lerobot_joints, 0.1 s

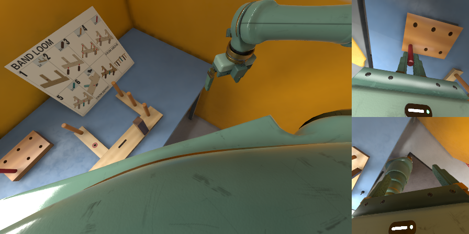R joints 82 68 -90 131 112 -102 95, 348 -257 232, -2 0 -100, 1 -100 0, 110. L joints -15 63 19 86 95 -103 60, 312 627 111, 0 1 -100, 64 -77 -1, 15. Torso joints 415. Base. Camera 110 4 630, 37 -13 -92, -30 -95 2
{"right_j1.pos": 82.5, "right_j2.pos": 67.7, "right_j3.pos": -89.8, "right_j4.pos": 130.8, "right_j5.pos": 112.3, "right_j6.pos": -102.0, "right_j7.pos": 94.6, "right_grip.pos": 100, "left_j1.pos": -15.0, "left_j2.pos": 62.9, "left_j3.pos": 18.5, "left_j4.pos": 86.4, "left_j5.pos": 95.4, "left_j6.pos": -103.2, "left_j7.pos": 60.5, "left_grip.pos": 13, "t1.pos": 414.6, "forward.pos": 0.0, "left.pos": 0.0, "turn_left.pos": 0.0}

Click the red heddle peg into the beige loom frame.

{"right_j1.pos": 82.4, "right_j2.pos": 67.7, "right_j3.pos": -89.8, "right_j4.pos": 130.8, "right_j5.pos": 112.3, "right_j6.pos": -102.0, "right_j7.pos": 94.6, "right_grip.pos": 100, "left_j1.pos": -15.7, "left_j2.pos": 63.4, "left_j3.pos": 19.4, "left_j4.pos": 86.9, "left_j5.pos": 96.1, "left_j6.pos": -103.6, "left_j7.pos": 61.0, "left_grip.pos": 0, "t1.pos": 414.6, "forward.pos": 0.0, "left.pos": 0.0, "turn_left.pos": 0.0}
